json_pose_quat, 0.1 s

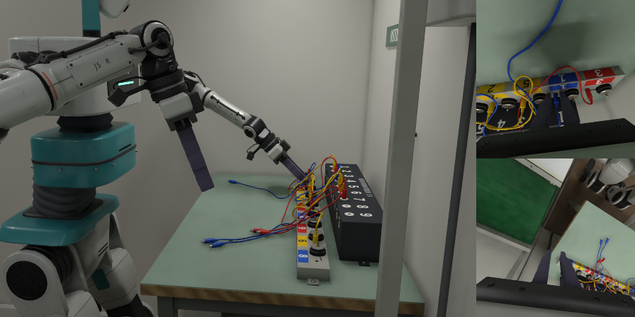R 397 -287 1029, 32 12 -94, -34 94 0, 22. L 607 462 828, 71 0 -71, 0 100 0, 22. Base. Camera 551 -1053 1251, -12 97 -22, 99 12 1
{"right": {"position": [0.397, -0.287, 1.029], "rotation": [0.171, -0.169, 0.970, 0.032], "gripper": 0.022}, "left": {"position": [0.607, 0.462, 0.828], "rotation": [0.384, 0.000, 0.924, 0.002], "gripper": 0.022}, "base": [0.000, 0.000, 0.000]}

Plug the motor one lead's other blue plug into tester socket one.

{"right": {"position": [0.397, -0.288, 1.029]}, "left": {"position": [0.602, 0.463, 0.833]}, "base": [0.000, 0.000, -0.001]}
